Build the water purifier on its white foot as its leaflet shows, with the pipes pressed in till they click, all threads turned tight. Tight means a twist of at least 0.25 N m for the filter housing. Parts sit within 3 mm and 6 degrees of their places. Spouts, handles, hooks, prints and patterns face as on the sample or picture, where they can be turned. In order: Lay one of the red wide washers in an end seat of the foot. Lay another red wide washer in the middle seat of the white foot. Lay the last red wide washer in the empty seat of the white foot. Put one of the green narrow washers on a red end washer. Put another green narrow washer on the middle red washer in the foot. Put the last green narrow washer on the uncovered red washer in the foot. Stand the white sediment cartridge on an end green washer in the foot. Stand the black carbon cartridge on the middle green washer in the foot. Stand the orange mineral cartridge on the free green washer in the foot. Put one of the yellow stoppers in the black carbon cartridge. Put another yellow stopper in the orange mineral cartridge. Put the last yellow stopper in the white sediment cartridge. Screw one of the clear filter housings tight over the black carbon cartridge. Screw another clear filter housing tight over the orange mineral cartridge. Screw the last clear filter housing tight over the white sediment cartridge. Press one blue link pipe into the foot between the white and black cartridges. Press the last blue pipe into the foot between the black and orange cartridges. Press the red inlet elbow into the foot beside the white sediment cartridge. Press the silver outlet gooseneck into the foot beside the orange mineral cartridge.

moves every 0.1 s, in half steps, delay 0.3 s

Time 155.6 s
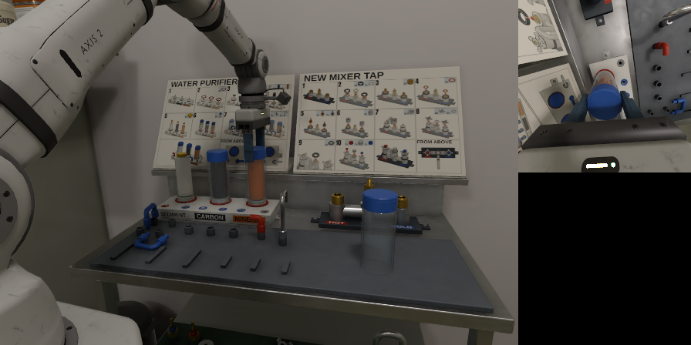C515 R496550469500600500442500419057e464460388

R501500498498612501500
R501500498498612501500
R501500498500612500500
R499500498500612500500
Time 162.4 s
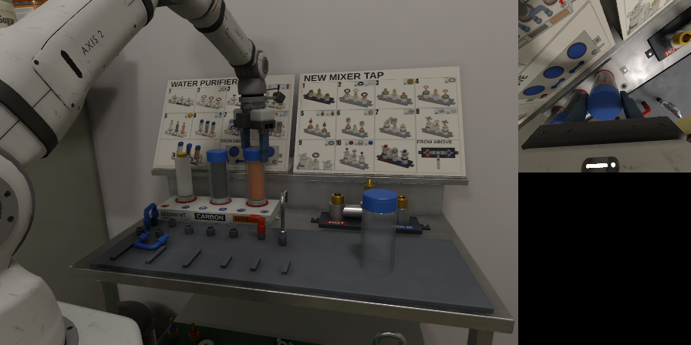C515 R496551469500600499561499421057e464460389

R500502500500616500500
R500502500500616500500
R500502500500616500500
R500502500500616500500
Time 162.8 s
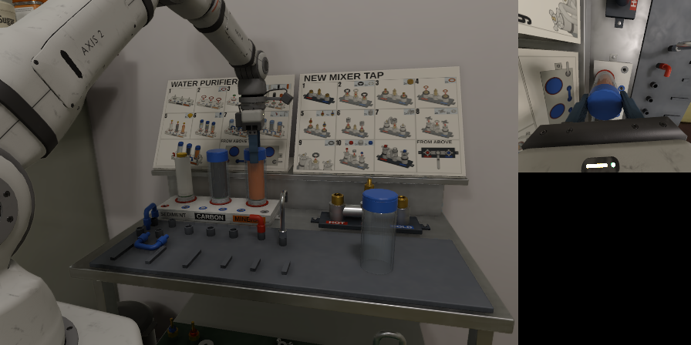C515 R496551469500600499481499402057e464460389

R500502500500616500500
R501502502500616500500
R501502502500616500500
R501502502500616500500
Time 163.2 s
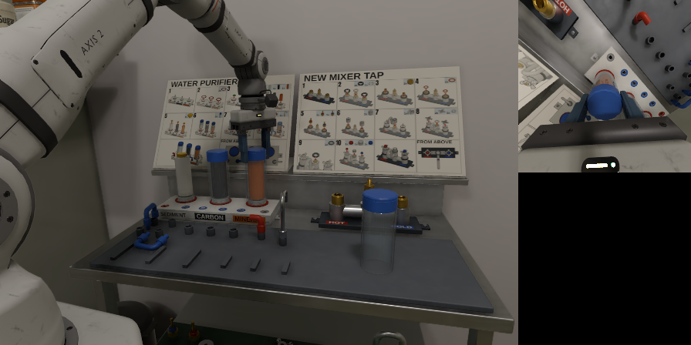C515 R496551469500600499413500450057e464460388

R502502501500616500500
R502502501500616500500
R502502501500616500500
R502502501500616500500
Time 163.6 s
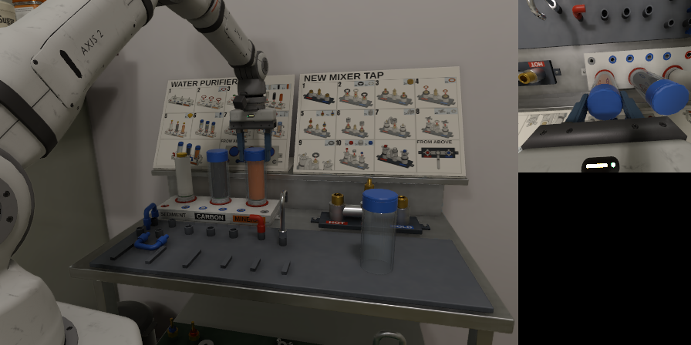C515 R496551469500600499406500533057e464460389

R502502501500616500500
R502502501500616500500
R504502499500616500500
R504502499500616500500
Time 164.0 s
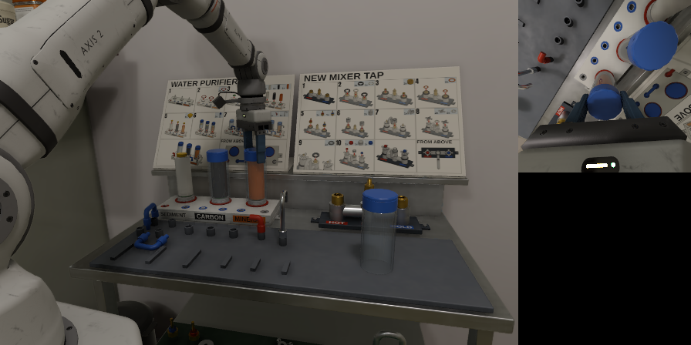C515 R496551469500600499464501593057e464460389

R504502499500616500500
R504502499500612500500
R504502499500596500500
R502500499500574500500
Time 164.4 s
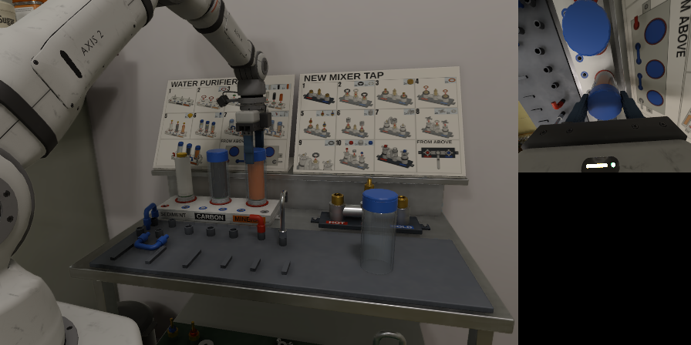C515 R496551469500600499547500588057e464460389

R502500499500542500500
R502500499500516500500
hold
hold
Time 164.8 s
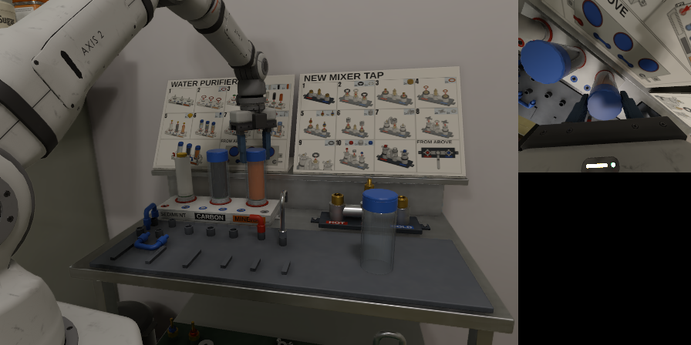C515 R496551469500600499590500543057e464461389

R501500498500500500510
hold
hold
hold
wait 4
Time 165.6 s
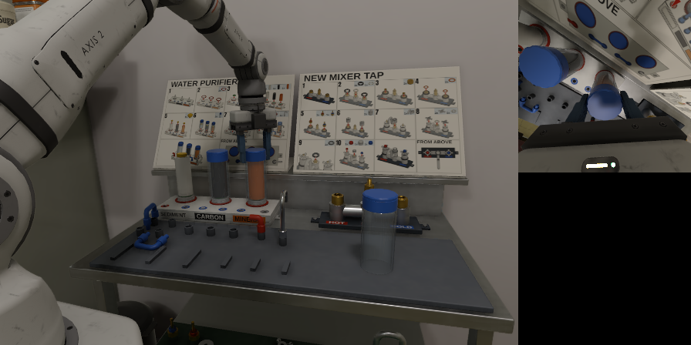C515 R496551469500600499592500540057e464460389

R500500500500494500500
R500500500500470500500
R500500500500442500500
R500498500500414500500
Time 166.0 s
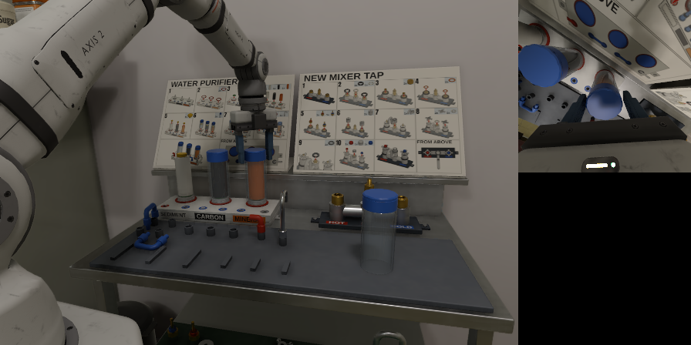C515 R496552469500600499592500540067e464460389

R500498500500396500500
R500500500500386500500
R500500500500384500500
R500500500500384500500
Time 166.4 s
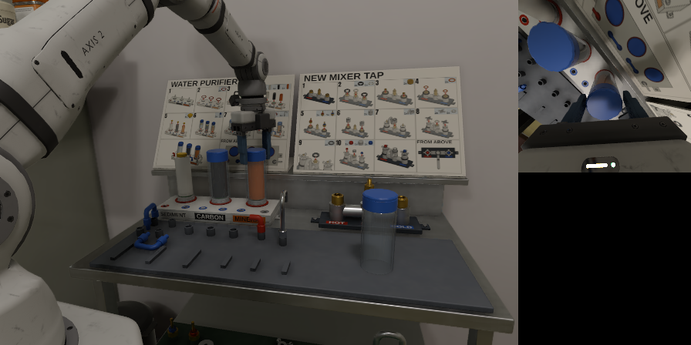C515 R496552469500600499569500572067e464461389

R500498500500384500500
R500500500500384500500
R500500500500384500500
R500500500500384500500
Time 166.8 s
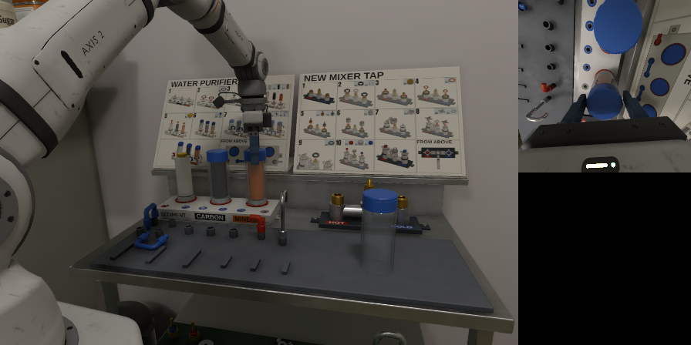C515 R496552469500600499491501600067e464461389

R499498498500384500500
R499498498500384500500
R500500500500386500500
R500500500500386500500
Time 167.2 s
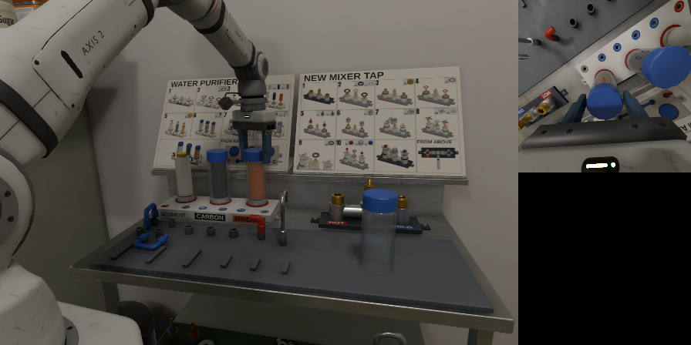C515 R496552469500600500419501558067e464460389

R500500500500384500500
R500500500500384500500
R500500500500384500500
R500500500500384500500
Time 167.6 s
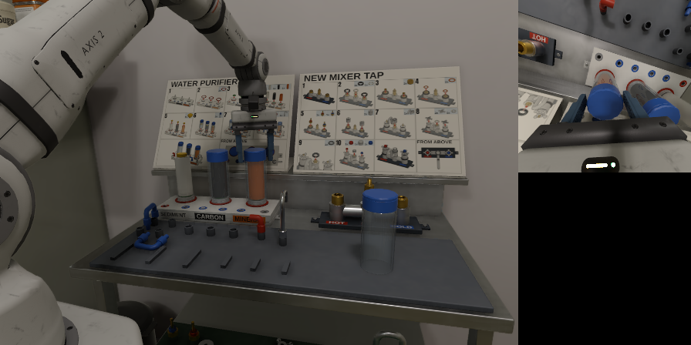C515 R496552469500600500403500477067e464460389

R499498498500384500500
R499498498500384500500
R500500500502384499500
R500500500502384499500
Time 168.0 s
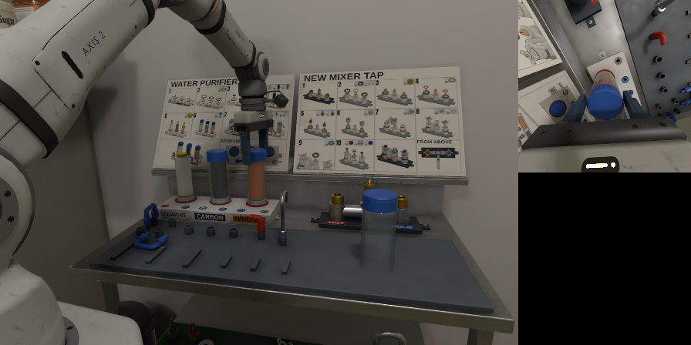C515 R496552469500600499454499411067e464461389

R500498500500388500500
R500498500500404500500
R500500500500426500480
R499500498500458500500
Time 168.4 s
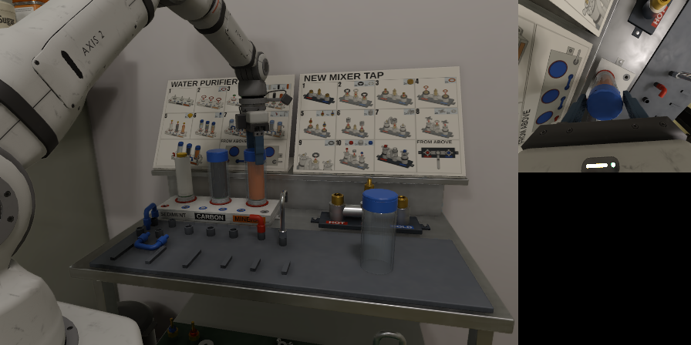C515 R496552469500600500537500407067e464461389

hold
R500500500500498500500
hold
hold
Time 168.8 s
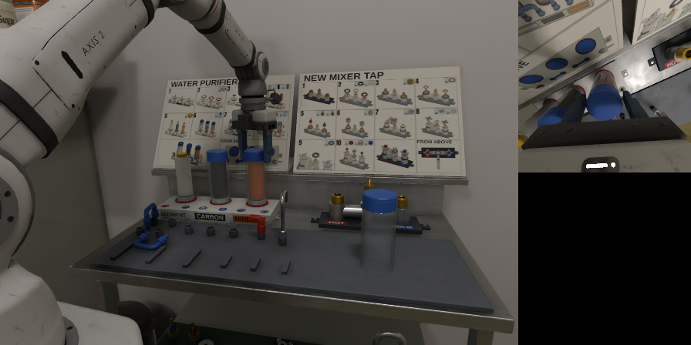C515 R496552469500600499580499440067e464461389

hold
hold
R501500498500504500500
R502500499500528500500
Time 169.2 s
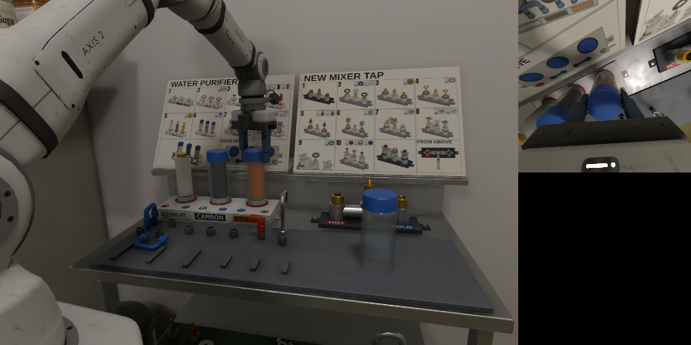C515 R496552469500600499581499441058e464461389

R502500499500558500500
R502500499500586500500
R500500500500606500500
R500500500500614500500
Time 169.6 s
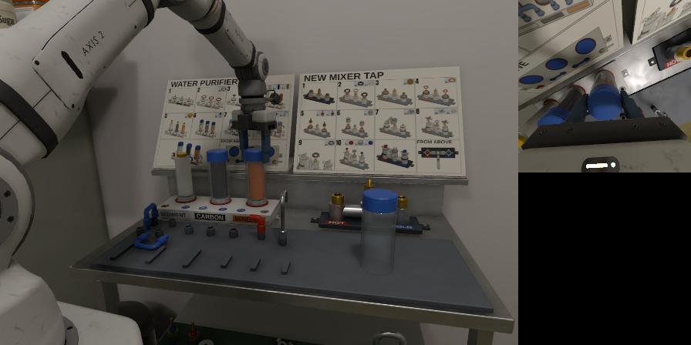C515 R496552469500600499576499435057e464461389

R500500500500616500500
R500500500500616500500
R500500500500616500500
R500500500500616500500
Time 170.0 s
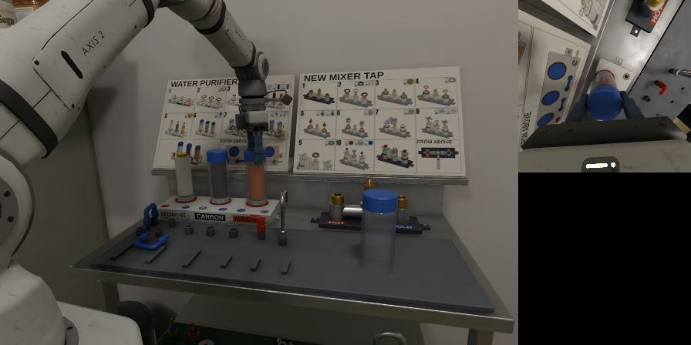C515 R496552469500600499513499401057e464461389

R500500500500616500500
R500500500500616500500
R500500500500616500500
R501500502500616500500
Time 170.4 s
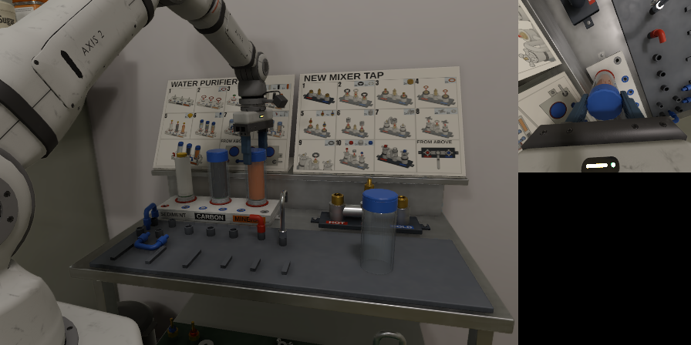C515 R496552469500600500434500425057e464460389

R502500501500616500500
R502500501500616500500
R502500501500616500500
R502500501500616500500
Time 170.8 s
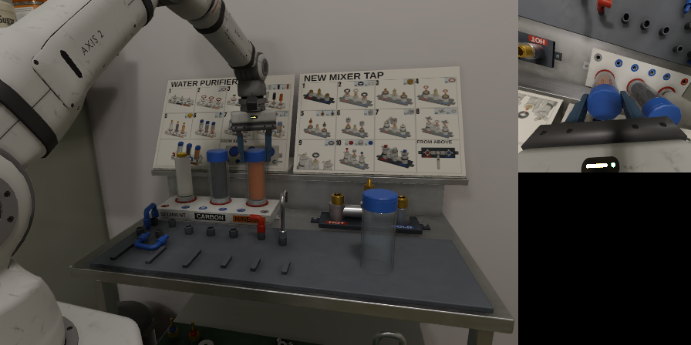C515 R496552469500600500400500501057e464460389

R502500501500616500500
R502500501500616500500
R502500501500616500500
R502500499500616500500
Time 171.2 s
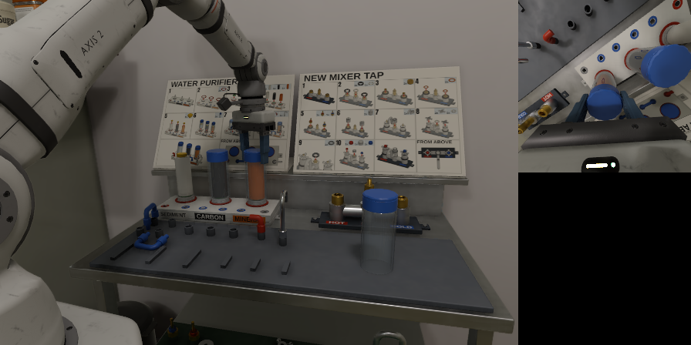C515 R496552469501600499436501577057e464460389

R502500499500616500500
R502500499500616500500
R502500499500612500500
R502500499500596500500
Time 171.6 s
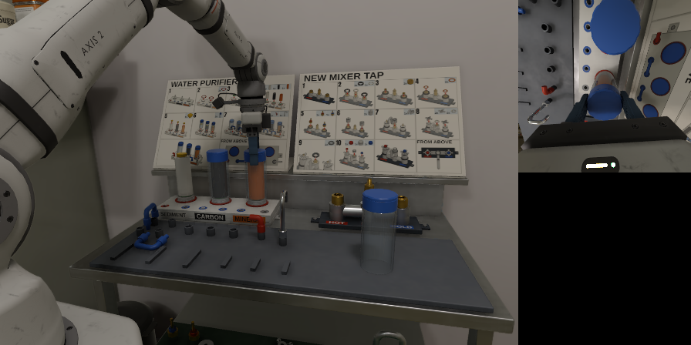C515 R496552469501600499516501599057e464461389

R502500499500576500500
R502500499500544500500
hold
hold
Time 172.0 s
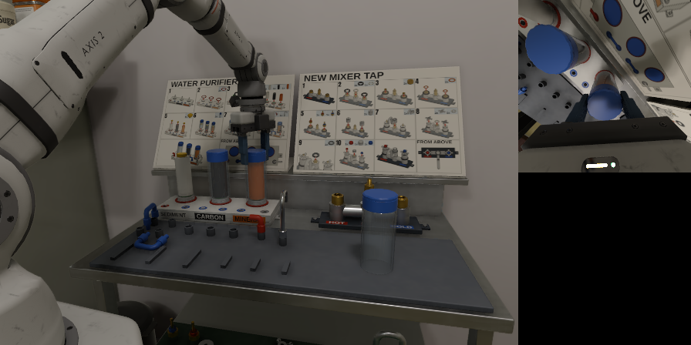C515 R496552469500600499582500558057e464461389

hold
R502500499500500500510
hold
hold
hold
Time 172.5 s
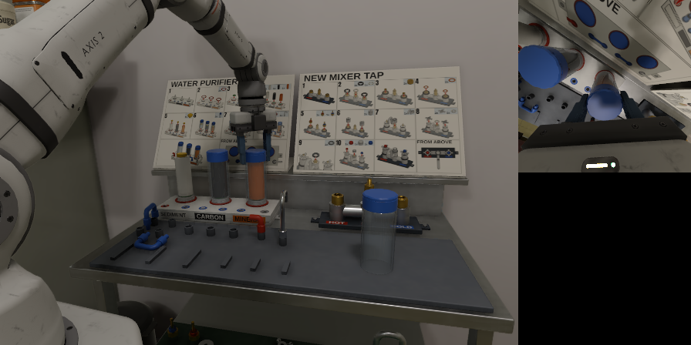C515 R496552469500600499591500540057e464461389

R499498498500484500500
R499498498500456500500
R500498500500426500500
R500500500500402500500
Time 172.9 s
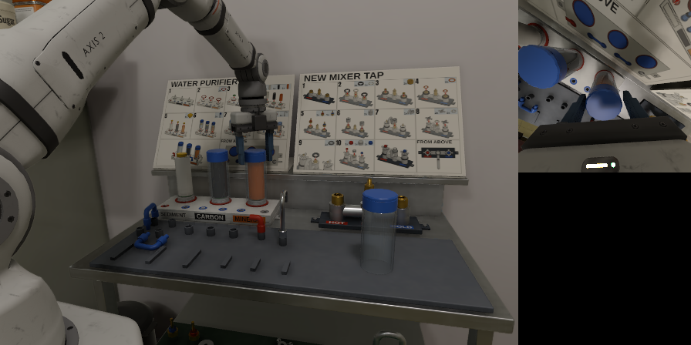C515 R496552469500600499592500540067e464461389

R500500500500390500500
R500500500500386500500
R500498500501384502500
R500500500501384502500
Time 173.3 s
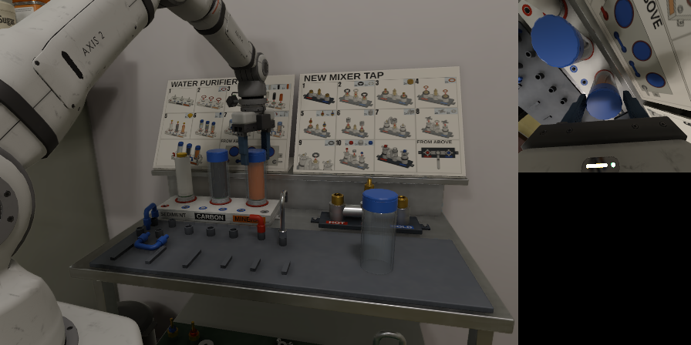C515 R496552469501600499561500579067e464461389

R499500498500384500500
R499500498500384500500
R500498500500384500500
R500500500500384500500
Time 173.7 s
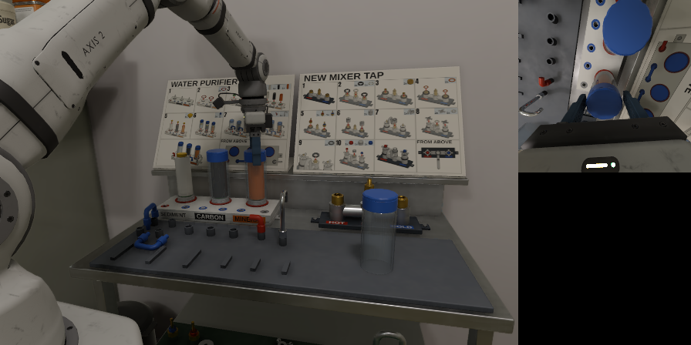C515 R496552469500600499481500598067e464461389

R500500500500384500500
R500500500500384500500
R500498500500386500500
R499498498500386500500
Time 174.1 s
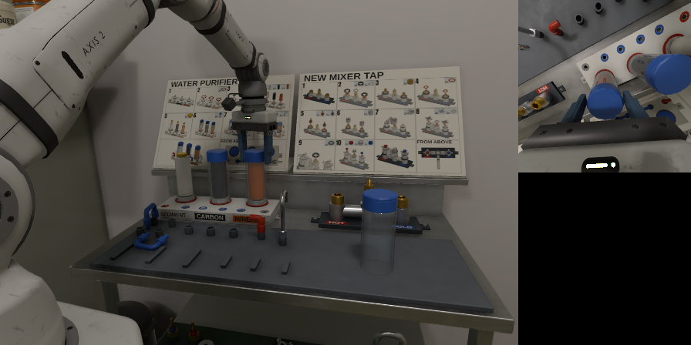C515 R496552469500600499413500549067e464461389

R499498498500384500500
R500500500500384500500
R500500500502384499500
R500500500502384499500
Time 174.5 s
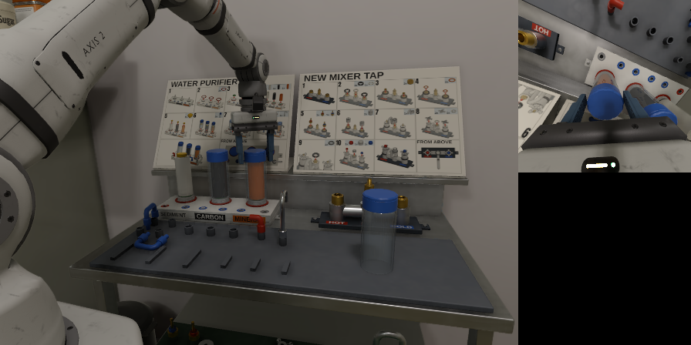C515 R496552469500600499406500467067e464461389

R500498500500384500500
R500500500500384500500
R500500500500384500500
R499498498500384500500
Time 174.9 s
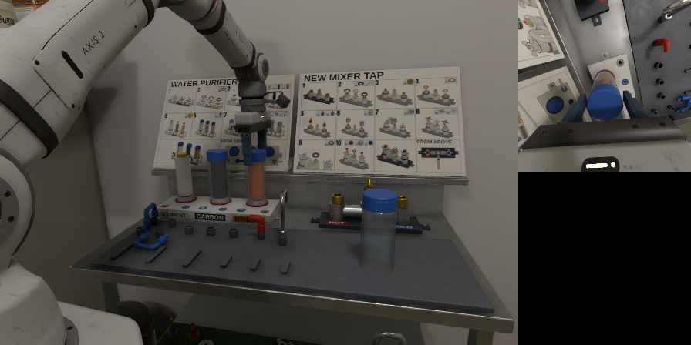C515 R496552469500600500464500407067e464461389

R500500500500394500500
R500500500500414500500
R500500500500442500480
R499498498500474500500
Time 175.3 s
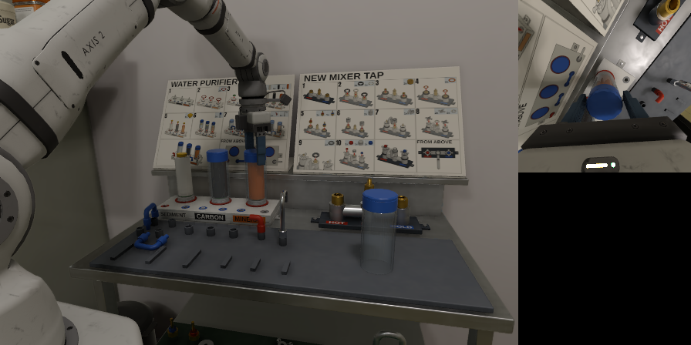C515 R496552469500600499547499412067e464461389

hold
R500500500500500500500
hold
hold
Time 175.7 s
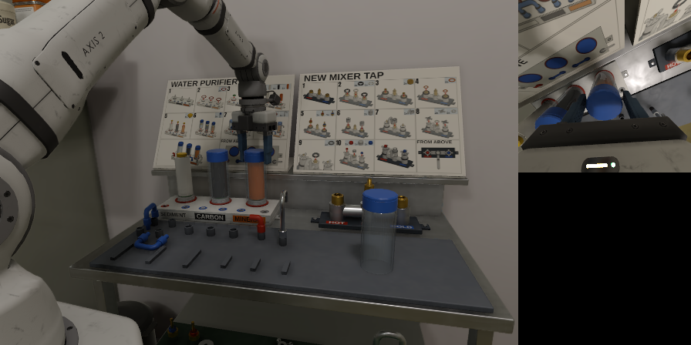C515 R496552469500600499581499441067e464461389

hold
hold
R502498499500516500500
R502498499500542500500
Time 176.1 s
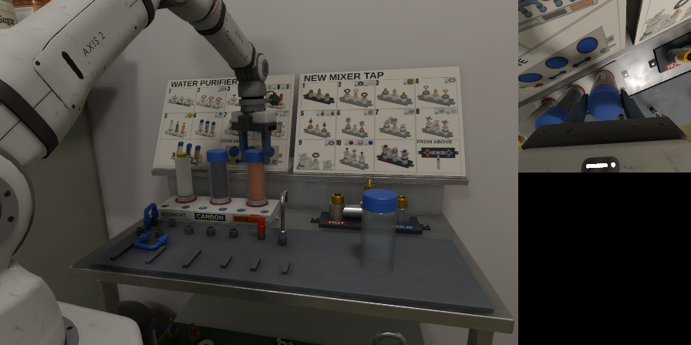C515 R496552469500600499581499441058e464461389

R502498499500570500500
R502498499500596500500
R500500500500610500500
R500500500500614500500
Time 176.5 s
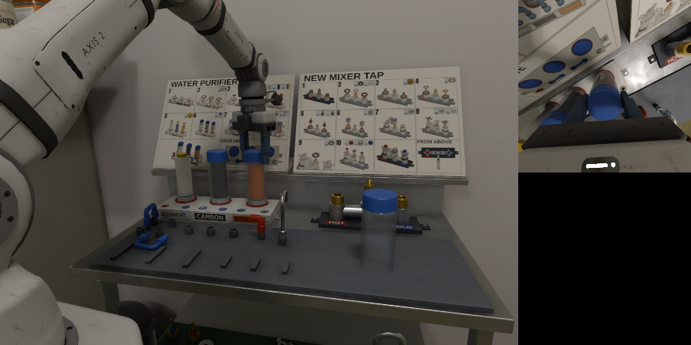C515 R496552469500600499572499430058e464461389

R500500500500614500500
R500500500500614500500
R500500500500614500500
R500500500500614500500
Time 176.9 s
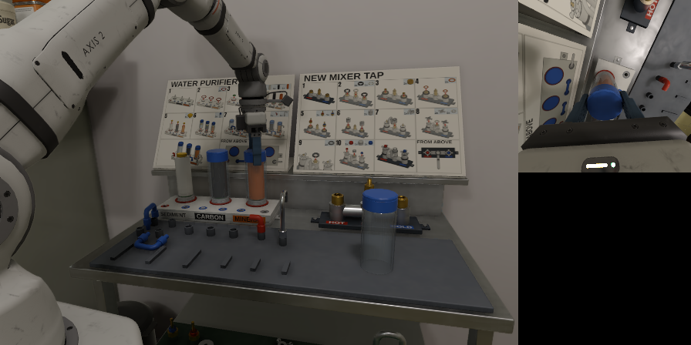C515 R496552469500600499504499400058e464461389

R500500500500614500500
R500500500500614500500
R501498502500604500500
R502498501500586500500
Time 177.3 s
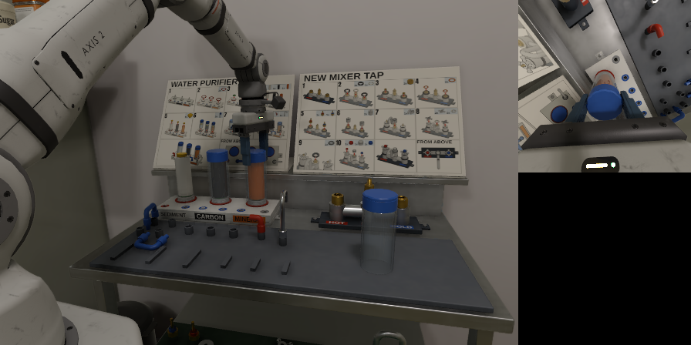C515 R496553469500600500428500431058e464461389

R502498501500558500500
R502498501500528500500
hold
hold
